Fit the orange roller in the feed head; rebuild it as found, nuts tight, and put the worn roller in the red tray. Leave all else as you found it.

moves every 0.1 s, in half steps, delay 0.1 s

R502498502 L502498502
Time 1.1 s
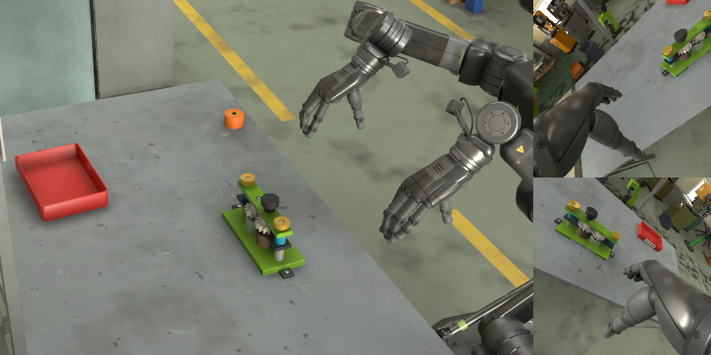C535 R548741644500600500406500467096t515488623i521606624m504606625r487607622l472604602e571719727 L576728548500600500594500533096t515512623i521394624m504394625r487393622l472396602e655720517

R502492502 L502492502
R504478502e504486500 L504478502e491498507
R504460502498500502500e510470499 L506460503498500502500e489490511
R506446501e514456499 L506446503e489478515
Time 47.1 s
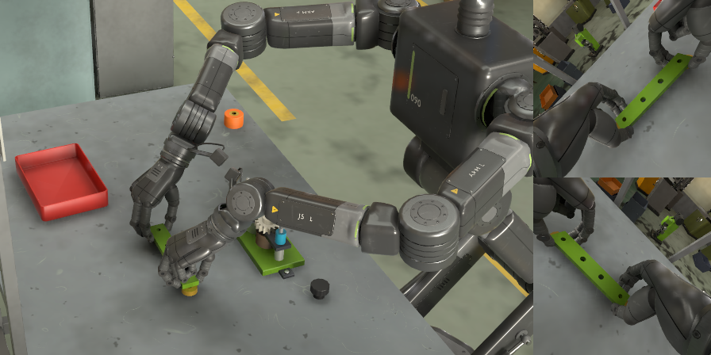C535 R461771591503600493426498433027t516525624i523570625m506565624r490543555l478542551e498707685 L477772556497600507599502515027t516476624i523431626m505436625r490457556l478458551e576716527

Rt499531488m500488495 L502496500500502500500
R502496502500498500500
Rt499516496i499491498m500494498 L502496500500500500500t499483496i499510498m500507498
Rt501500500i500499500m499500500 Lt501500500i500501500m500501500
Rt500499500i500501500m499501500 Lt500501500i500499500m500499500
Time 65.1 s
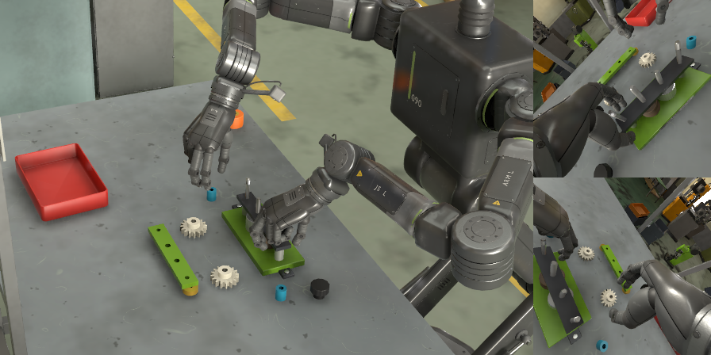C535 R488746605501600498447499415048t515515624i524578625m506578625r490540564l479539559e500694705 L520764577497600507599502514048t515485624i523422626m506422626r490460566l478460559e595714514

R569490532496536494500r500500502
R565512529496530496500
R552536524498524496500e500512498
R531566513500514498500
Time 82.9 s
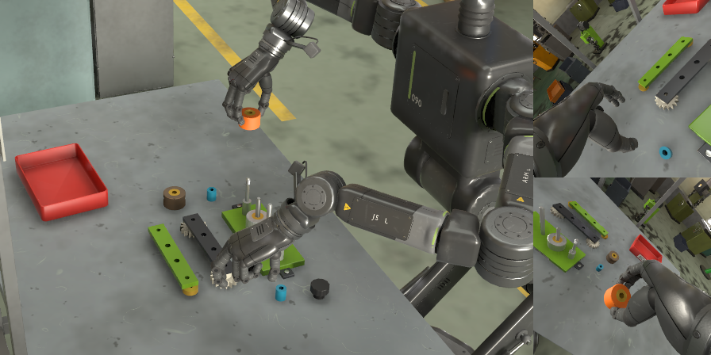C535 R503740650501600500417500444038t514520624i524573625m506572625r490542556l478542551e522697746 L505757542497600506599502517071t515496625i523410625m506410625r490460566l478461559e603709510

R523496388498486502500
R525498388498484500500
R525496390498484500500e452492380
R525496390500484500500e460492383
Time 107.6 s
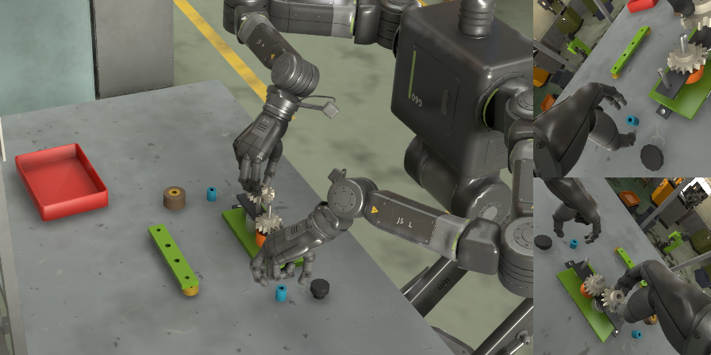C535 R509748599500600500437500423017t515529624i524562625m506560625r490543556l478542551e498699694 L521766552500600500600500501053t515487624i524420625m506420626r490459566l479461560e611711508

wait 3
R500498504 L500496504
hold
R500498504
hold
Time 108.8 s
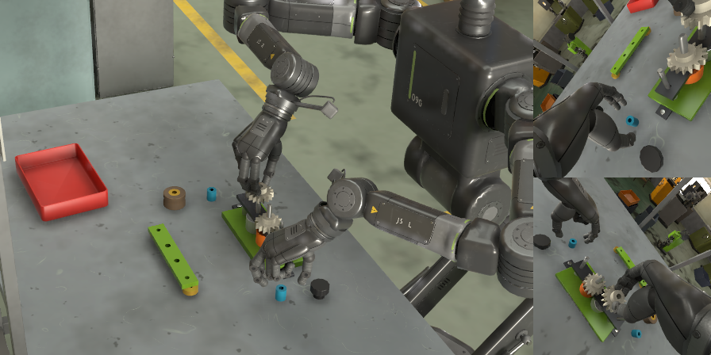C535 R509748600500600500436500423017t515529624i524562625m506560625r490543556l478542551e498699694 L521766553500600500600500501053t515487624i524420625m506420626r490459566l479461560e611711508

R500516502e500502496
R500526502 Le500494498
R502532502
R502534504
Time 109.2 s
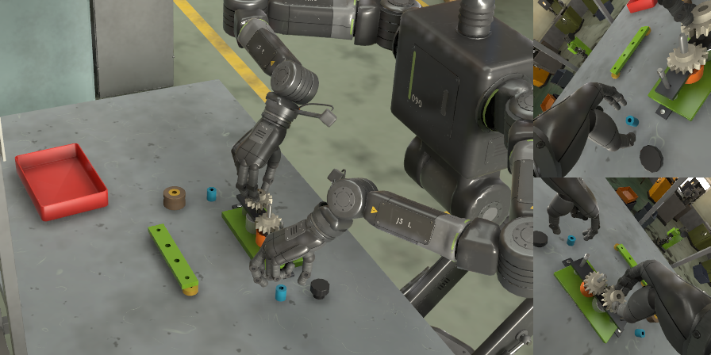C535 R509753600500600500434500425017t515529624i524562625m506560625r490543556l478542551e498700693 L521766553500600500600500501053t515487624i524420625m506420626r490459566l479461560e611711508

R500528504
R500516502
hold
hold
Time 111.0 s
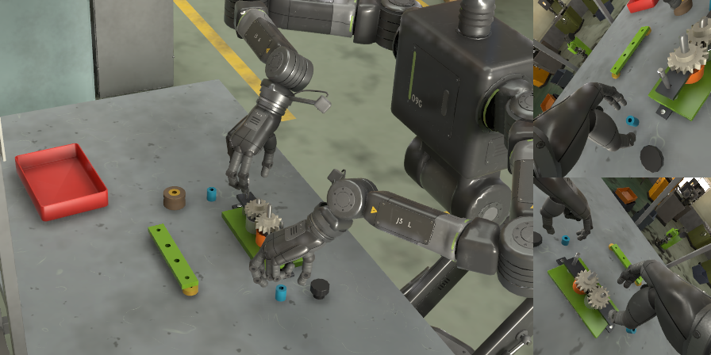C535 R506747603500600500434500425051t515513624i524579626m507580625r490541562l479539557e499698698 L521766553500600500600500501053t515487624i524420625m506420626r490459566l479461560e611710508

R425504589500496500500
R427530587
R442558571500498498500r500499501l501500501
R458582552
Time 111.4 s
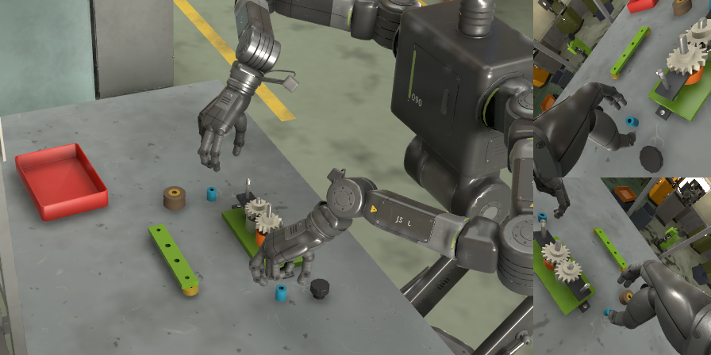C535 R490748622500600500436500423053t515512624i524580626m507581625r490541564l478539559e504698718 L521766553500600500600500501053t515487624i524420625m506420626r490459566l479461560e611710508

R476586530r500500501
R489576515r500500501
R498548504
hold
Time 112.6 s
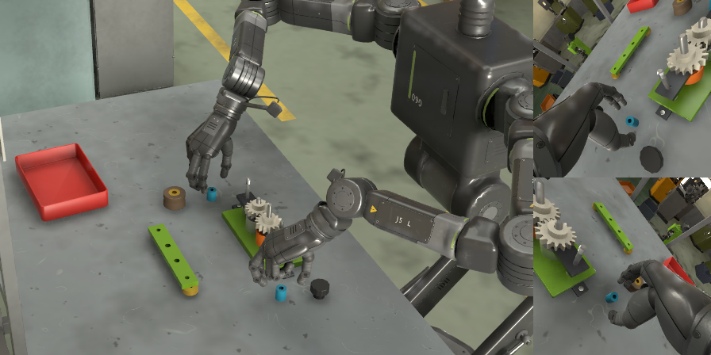C535 R485766628500600500436500423053t515512624i524580626m507581625r490540566l479539559e507707725 L521766553500600500600500501053t515487624i524420625m506420626r490459566l479461560e611710508

hold
hold
R502510500t500506500i500494500m500495500 L502510500t500494500i499506500m500506500
R502522498t500512500i500488500m500489500e497504494 L502522500t500488500i499511500m500512500
R502530498t500512500i500488500m500488500 L502530502t500488500i500512500m500512500
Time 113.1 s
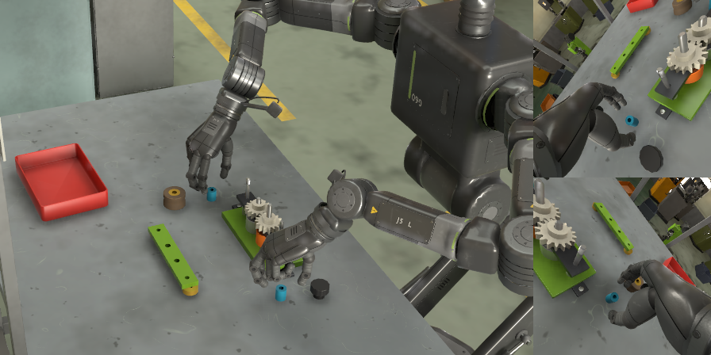C535 R485766628500600500436500423053t515513624i524580626m507580625r490540566l479539559e507707725 L521766553500600500600500501052t515487624i524420625m506420626r490459566l479461560e611711508

R500528500t500511500i500487500m500488500 L500528502t500490500i500512500m500513499
R502518502t500510500i500487500m500488500 L500516502t500491500i500512500m500513499
R502506502t500510500i500493499m500490500 L502504500t500490500i500510500m500505500
Rt500509500i500495499m500495500 Lt500491500i500505500m500505500
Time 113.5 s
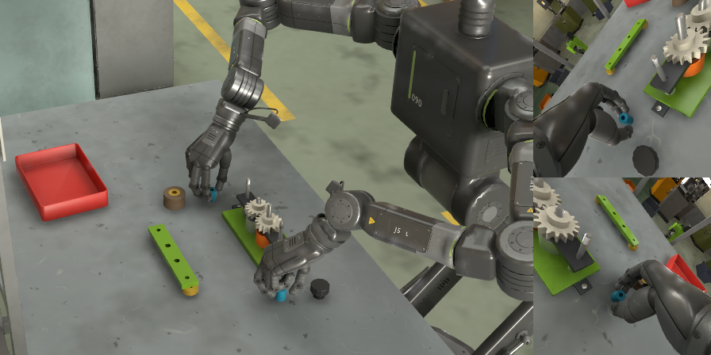C535 R485773627501600500436500423020t515528624i524562626m507564625r490540566l479539559e507709724 L521773553500600500600500501020t515472624i524437625m506438625r490459566l479461560e611713509

Rt500499500m500499500 Lt500501500i500501500m500501500
Rt500506497i499494498m499496497r500500499l500500499 Lt501495498i499505498m500505498r500500499l500500499
R502494500t501514494i498490497m499492496r500500497l500500497 L502494502t502487495i498508497m499508496r500500497l501500497
R502470500t502520492i498490496m499490495 L502470502m500506497
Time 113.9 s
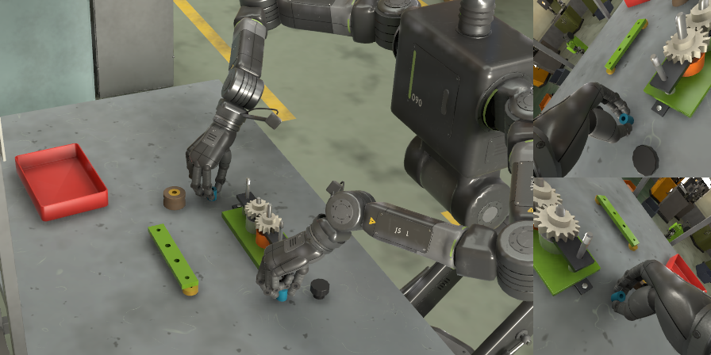C535 R485773627500600500436500423013t515531625i524558625m506560625r490540566l479539559e507709724 L521773553500600500600500501014t515469625i524441626m506441625r490459566l479461559e611713509

R502440500t501513496i498494498m500494498r500500497l501500497 L502440502t501486496i499508498m500507498r500500497l501499497
R506410497t501511497r500500497 L501412506r500500497l501500497
R513394491i498493498l501501498e496456498 L501396516l500500498
R532394475r500500497l500501498e488452481 L499394538m499507497r500500497l500500498
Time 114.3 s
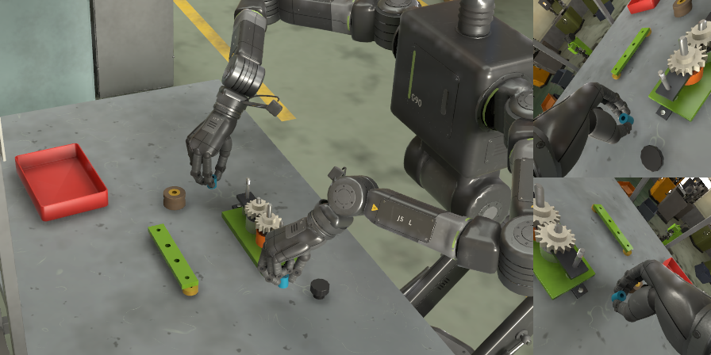C535 R485762627500600500436500423011t515532624i524557625m506559625r490540562l479539556e507705725 L521762553500600500600500501011t515468624i524442626m507442625r490459562l479460556e611710508

R549408462e483456461 L497408562e453456510
R568436446t501512496r500501497l500500498e477468442 L497436587r500500497l500499498
R575464437t502515495m500494497l500501498 L496464597
R566498448t501512496r500501498l500501498 L499498582
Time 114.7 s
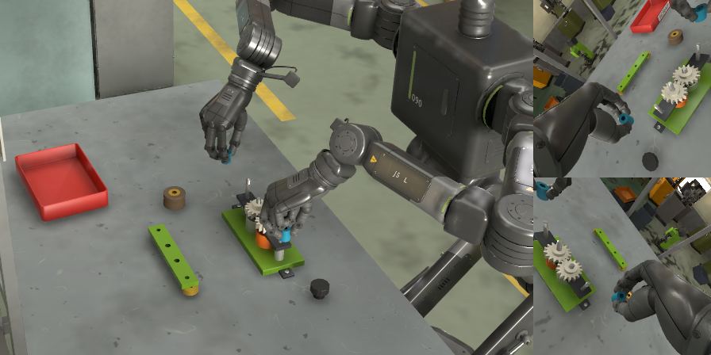C535 R492745621500600500436500423011t515532624i524557625m506559625r490540559l479540554e504696718 L521745562500600500600500501011t515468624i524442626m506443625r491460559l479460554e603701510

R545514464 L499514556t502484495i498508497m500507497r499499498l500499499
R523516484r500501499 L500514528t502486496i498507497
R510506495m500495498 L501504512l500499499
Rr499501499 Lm500506497r500498499
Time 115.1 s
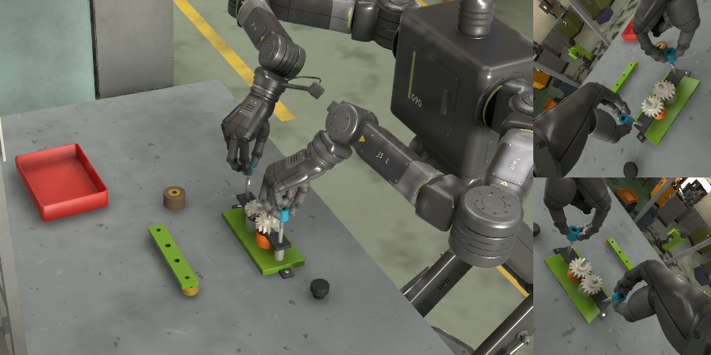C535 R504745611500600500436500423011t515532624i524557625m506559625r490541557l478541551e501697708 L520745577500600500600500501010t515468624i524442625m506443625r490459557l478459552e593702514

Rr499501499
hold
R502500500498500500500 L502502498
R502504500494500499500 L500506498
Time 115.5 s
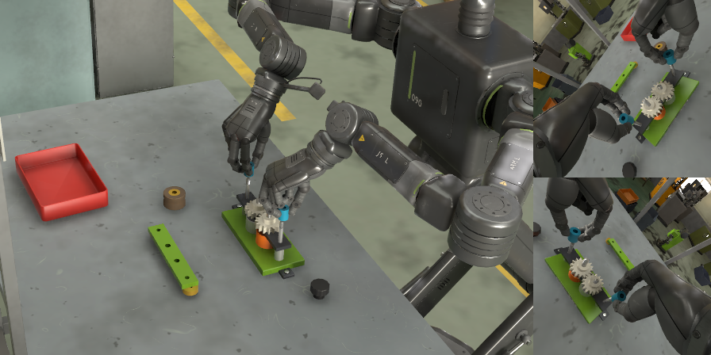C535 R504745611500600500436500423011t515532624i524557625m506559625r490543556l478541551e501697708 L520745577500600500600500501011t516468624i524442625m506443625r490457556l478458551e593702514

R502510500492500497500 L500512498
R500518502 L500518500
R502530500498500500500 L502530502
R502546500 L502546502
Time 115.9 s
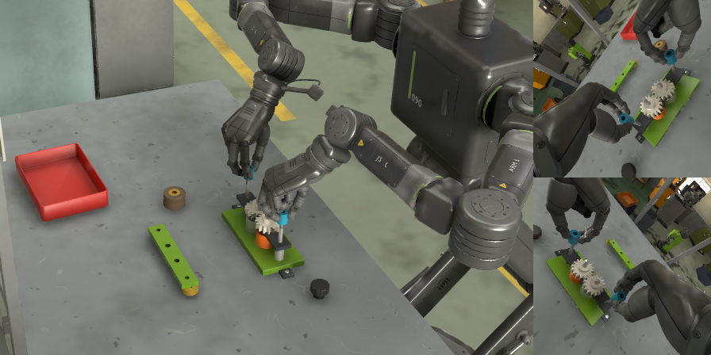C535 R504748611502600496436498423011t515532624i524557625m506559625r490543556l478541551e501699710 L520748577500600500600500501011t516468624i524442625m506443625r490457556l478458551e593704514

R502552500 L502552500
R502546500e500520500 L502546500500502502500
R502530502 L502530502e502510500
R502512502 L502512502e498500502
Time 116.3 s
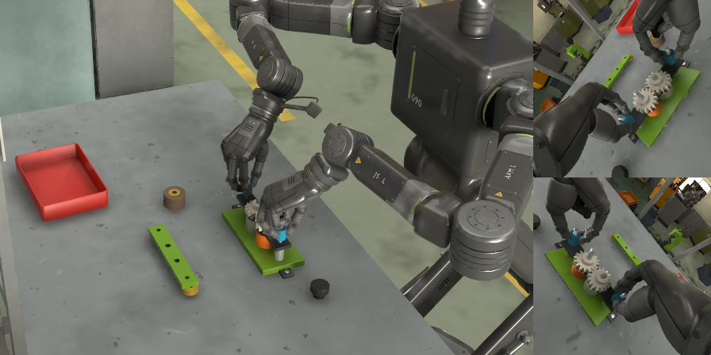C535 R504758611502600496436498423011t515532624i524557625m506559625r490543556l478541551e501705710 L520758577500600500600500500011t516468624i524442625m506443625r490457556l478458551e594709514

R502502502
Lt501484495i498508497m500507497
Lt501482494i498510497m500508497
Rt501509497i499495498m500496498 Lt501485495i498508497m500506497
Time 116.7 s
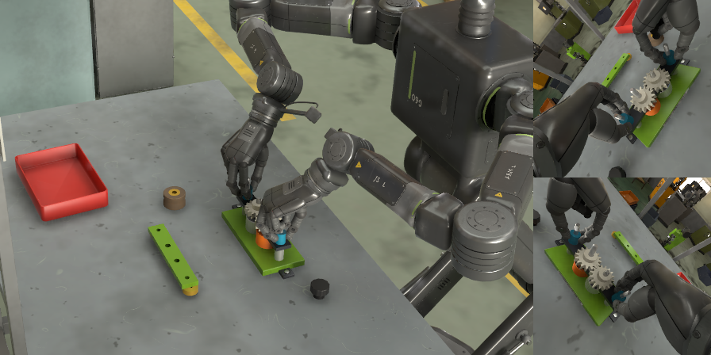C535 R504759611501600496436498423011t515532623i524557625m506559625r490543556l478541551e501705710 L520759577499600500600501500011t516468624i524442625m506443625r490457556l478458551e594709514

R502498500t500503499i500498499m500498499 Lt500495499i499503499m500502499
R502496500t500499500i500501500m500501500 L502498500t500501500i500499500m500499500
Rt500499500i500502500m500501500 Lt500501500i500499500m500499500
Rt500498500i500502500m500502500 Lt500502500i500498500m500498500
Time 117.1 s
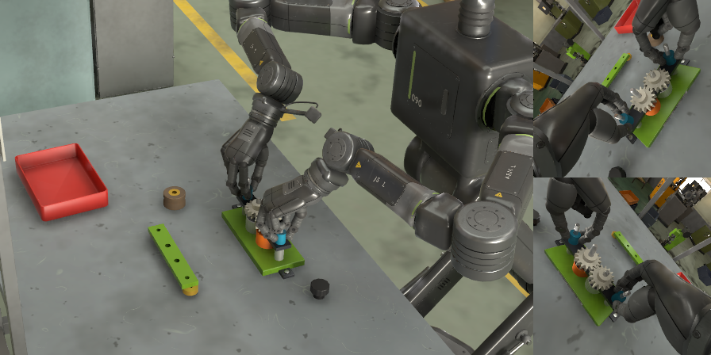C535 R504759611502600496436498423014t514530624i524558625m506560625r490543556l478541551e501705709 L520759577499600500600501500013t515470624i524441625m506442625r490457556l478458551e594709514

Rt500498500i500502500m500503500 Lt500502500i500498500m500497500
R502490502t500495500i500507500m500507500r500499501l500499501 L502490502t500505500i500493500m500492500r500501501l500501501
R502466502t501489500i500514500m500512500r501497503l500499504 L502466502t500510500i500488500m500487500r500501502l500501504
R498440498t501484501i500518500m500515500r500498506l500499503 L498440500t500514500i500484500m500484500r500502506l500501503
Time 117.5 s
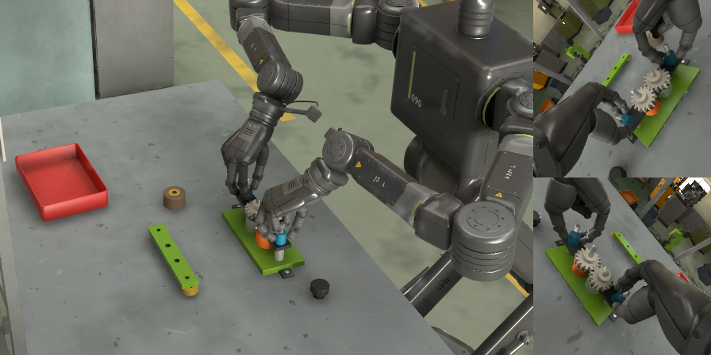C535 R504759611502600496436498423020t514528624i524561625m506564625r490542556l478541551e501705709 L520759577499600500600501500020t515472624i524438625m506438625r490457556l478459551e594709514

R477426488500502500500t500482501i500519500m500517500l501499506 L479426490500496500500t500516500i500483500m500483500r500501504l501501505
R452428476500504500500t500483500i500517500m500517500r500500503l501499504 L456428478502494500500t500517500i500483500m500483500l501501504
R423454462498506498500t500490500r500500502l501499504e494476474 L427454462504492500500t500511500i500488500m500488500r500500502l501501504
R404482454498508498500t500496500r500500502e492486458 L406482452504490502500
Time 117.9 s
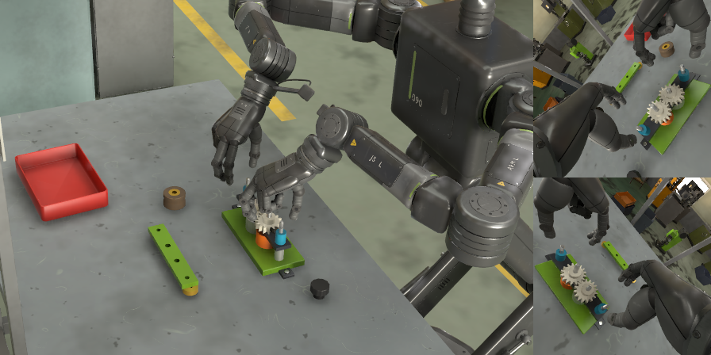C535 R499746609501600496435498424062t515508625i524584625m507584625r490540562l478539557e501699708 L515746575499600500600501502059t515490625i524417626m506417625r490459561l479460557e592703514

R395498449498510498500r500500502 L395496447504488502500r500500502
R393502449498510498500r500500502 L395502447504488502500r500500502l500500501
R397518451498510498500r500500502 L401520448506488503500r500500502e456510528
R406538454498510500500 L408540454506488503500r500500502
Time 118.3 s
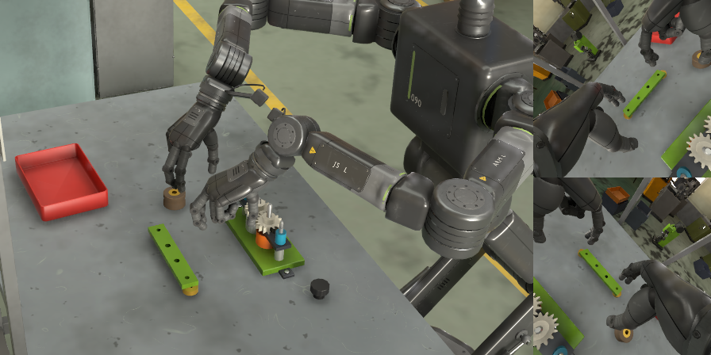C535 R475744598504600494430499429071t515504625i524589625m507590625r490540565l479539559e499698699 L492745563499600504599500511071t515496625i524411626m507410625r490459564l479461559e584703519

R429568464 L429568464502490504500
R450588476e500542458 L452588476
R475588490 L477588488
R492566499 L494566495
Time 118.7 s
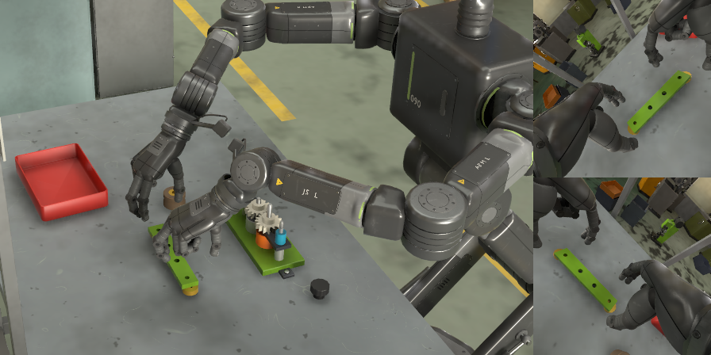C535 R461759591504600494427499431071t515504625i524589625m507590625r490540566l479539560e498704688 L478759557498600507599501516071t515496625i524410626m507410625r490459566l479461560e577709525

R502536502 L502534502
L504512502
hold
hold
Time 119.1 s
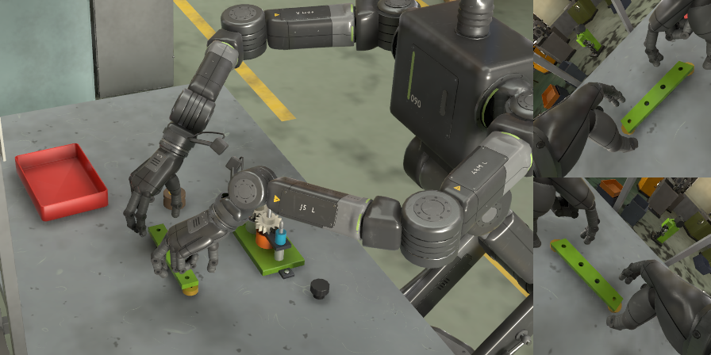C535 R461766591503600494427498431071t515504625i524589625m507590625r490540566l479539560e498709687 L478766557497600506599502516071t515496625i524410626m507410625r490459566l479461560e576713526

R502500500
hold
hold
R504498500
hold
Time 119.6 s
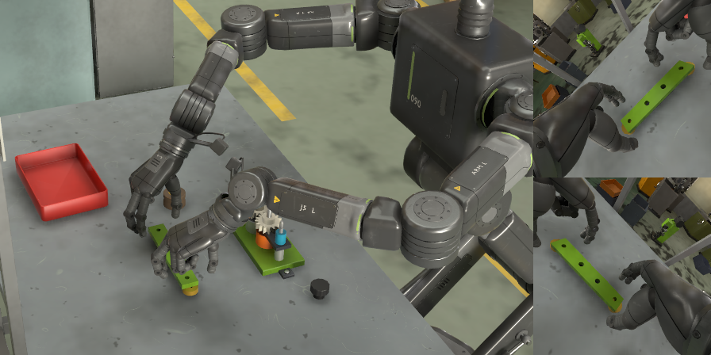C535 R461766591503600494427498431071t515504625i524589625m507590625r490540566l479539560e499709687 L478766556497600506599502516071t515496625i524410626m507410625r490459566l479461560e576713526

hold
R502498500
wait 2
R500508502500502500500t500505500i500494500m500494500 L500508500t500495500i500505500m500506500
R500518502t500510500i500489500m500489500 L500520500500502500500t500490500i500510500m500511500
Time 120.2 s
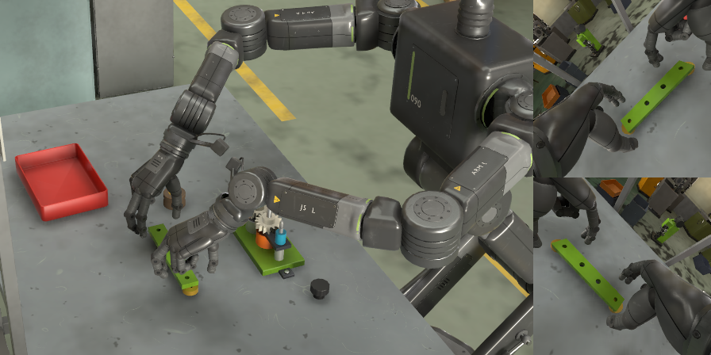C535 R461766590503600494427498431071t515504625i524589625m507590625r490540566l479539560e499709686 L478766556497600506599502516071t515496625i524410626m507410625r490459566l479461560e576713526

R500526502t500511500i500488500m500488500 L500526502t500489500i500511500m500512500
R502524502t500510500i500488500m500488500 L500524502t500490500i500511500m500512500
R502516502t500510500i500488500m500488500 L502514502t500490500i500512500m500512500
Rt500509500i500488500m500488500 Lt500491500i500513500m500512500
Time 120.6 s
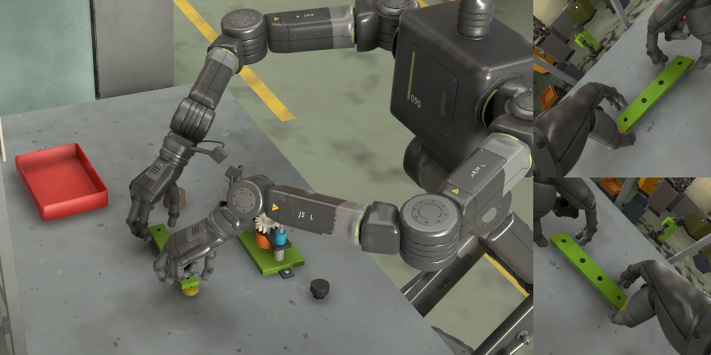C535 R461770590503600494427498432050t515514625i524578625m506578625r490540566l479539560e499712686 L477770556497600506599502515050t515486625i524421626m506422625r490459566l479461560e576716527

Rt500510500i500494500m500489500 Lt500490500i500512500m500511500
Rt500499499i499502499m500495500 Lt500499500i499499499m500505500
Rt500502499i499496499m499500500 L502498500t500494498i499507498m500502499
Rt501515497i499489498m499496498r500501499l500500499 Lt501480495i498513497m499506497r500500498l500500498
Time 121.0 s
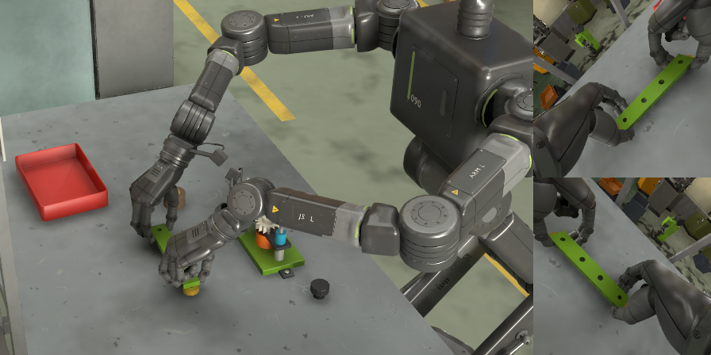C535 R461772591503600494427498432032t515520625i524570626m507564626r490540566l479539560e499712686 L478771557497600506599502515031t516479625i524431626m507436626r490459566l479461560e576716527

Rt502528492i498484496m499490495r500500497l500500497 Lt502469490i498519495m499512494r500500497l501500497
R502492500t503536487i498481494m500486493l501500497 L502494500t502465488i497520494m499514494
R502470500t503535488m500487494r500500497 L502472500t502465487i497521493m500514494r500500497l501499497e498482498
R504442500t502534488i498480494m500486494r500500497l501501497 L502442502500500500500r500500497e496468496
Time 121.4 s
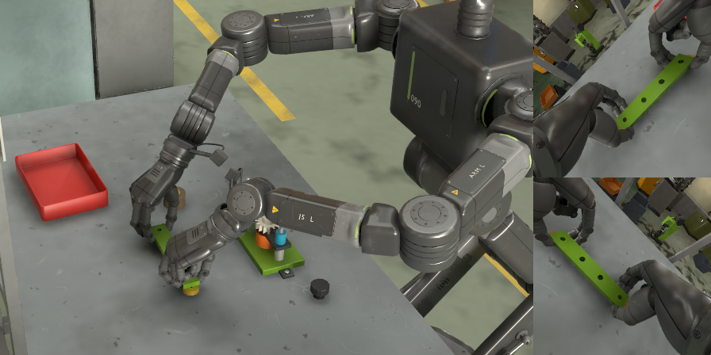C535 R461772591503600494427498432028t516523624i524568626m506563624r490540563l479539557e499712686 L477772556497600506599502515028t516477624i524432626m506437624r490459563l479461557e576716527

R508412503 L508410505l500500498e499456492
R519398508r500500497l500500498 L519398510r500500497l500500498e505454488
R540398519m499487494r500501497l500500498 L538398521e516454481
R563414529 L559414531t501466488r500499497l500499498e526462476
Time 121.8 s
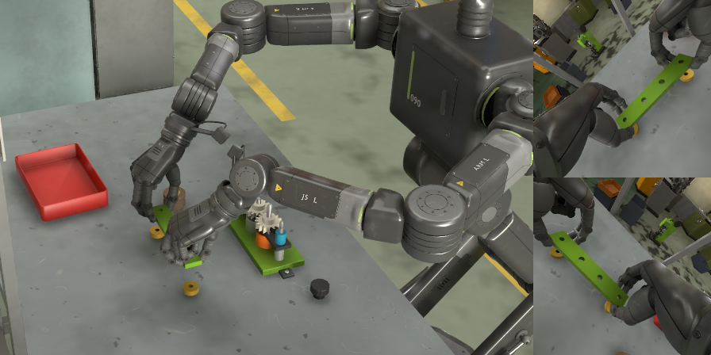C535 R462757591503600493426498432027t516523624i525568626m507563624r490540560l479540554e498705688 L479757557497600506599502516027t517477624i523432626m507437625r490459560l479460554e577708525

R584442539 L582442541e536474473
R596466546r500501498l500501498 L594466548e544486470
R603486549 L599486552r499499499l500499499e540494475
R603496549 L599494552e538498477
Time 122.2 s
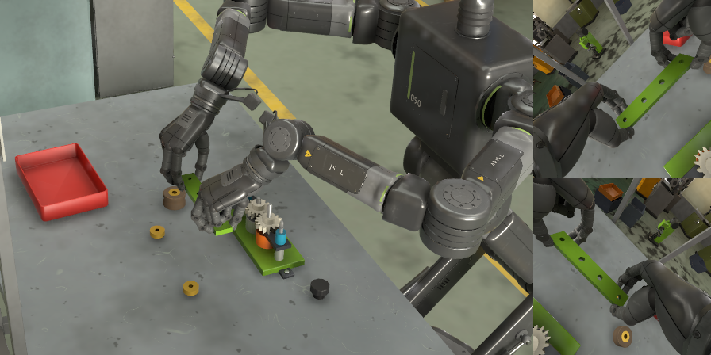C535 R477744598503600493426497432027t516523624i525568626m507563624r490541558l479540552e499698698 L494744564497600506599502516027t516477624i523432626m507437625r490459557l479459552e584703519

R600500548r499501499l500501499 L599498550e535500481
R596502546502500498500 L594500548502504498500e533500483
R575510536 L573510538
R550520524 L548520524
